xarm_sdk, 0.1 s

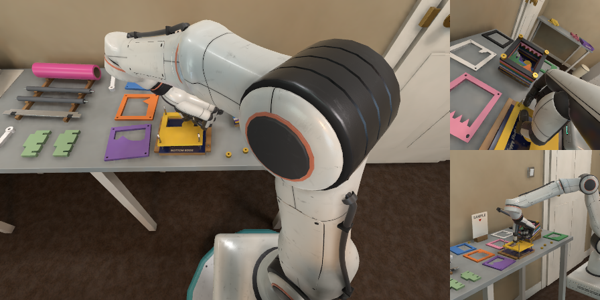R 493 231 823, 14 3 -99, 4 -100 -2, 1, tips 25 50 154, 26 81 156, 9 64 89, -14 60 80, -31 59 73. Base. Head 0 54. Camera 14 157 1329, 58 0 -81, 0 -100 0
arm.set_servo_cartesian([493.4, 230.7, 823.0, -178.7, -8.3, 2.1])
arm.set_gripper_position(8)
arm.move_thumb(24.5, 49.8, 154.1)
arm.move_index(25.7, 81.3, 156.4)
arm.move_middle(9.1, 63.5, 89.2)
arm.move_ring(-14.0, 60.5, 80.0)
arm.move_little(-31.0, 59.2, 72.6)
base.move(0.0, 0.0, 0.0)
head.move(-0.1, 54.4)

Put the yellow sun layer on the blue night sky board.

arm.set_servo_cartesian([493.8, 230.6, 822.2, -178.6, -8.3, 2.1])
arm.set_gripper_position(0)
arm.move_thumb(25.8, 61.6, 148.8)
arm.move_index(27.8, 70.5, 150.8)
arm.move_middle(9.1, 62.7, 89.8)
arm.move_ring(-14.2, 60.1, 80.2)
arm.move_little(-30.3, 58.8, 72.5)
